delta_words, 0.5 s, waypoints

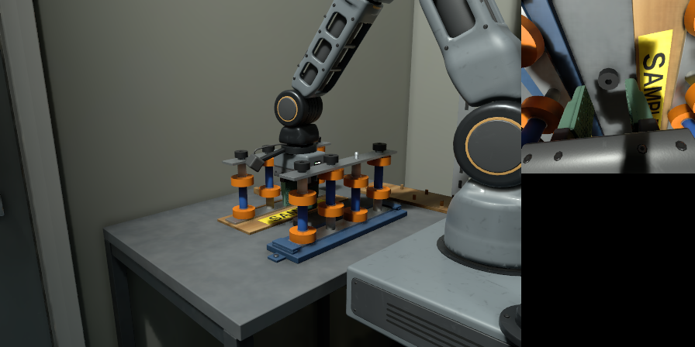R 70 267 816, 0 100 0, -64 0 77, 40. Base. Camera 1182, -1 25 97, 100 3 0

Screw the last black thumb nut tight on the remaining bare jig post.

R down 39 away 1 ccw 3 B500500500
